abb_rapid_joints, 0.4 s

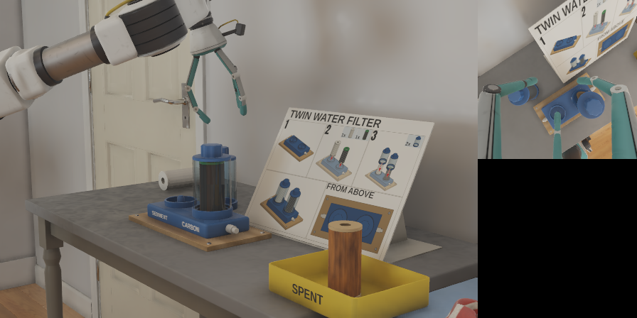R joints 132 56 -103 93 -87 97 12, 600 -315 265, 27 -15 -95, -90 -40 -19, 97, tips 0 -55 199, 47 27 199, -48 28 199. Torso joints 248. Camera -491 -1642 444, 64 75 -17, 76 -65 -1
MoveAbsJ [131.6,55.9,-102.8,93.2,-87.1,96.7,11.7], vmax, fine, tool0;
g_MoveTo 96.6;
Set_thumb [0.0,-54.9,199.3];
Set_index [46.9,27.0,199.1];
Set_middle [-47.6,27.7,199.3];
Set_torso [248.4];

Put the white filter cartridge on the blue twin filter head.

MoveAbsJ [126.9,40.6,-100.1,86.8,-85.4,92.5,-0.5], vmax, fine, tool0;
g_MoveTo 97.2;
Set_thumb [0.0,-55.3,199.3];
Set_index [47.1,27.3,199.1];
Set_middle [-47.9,27.9,199.3];
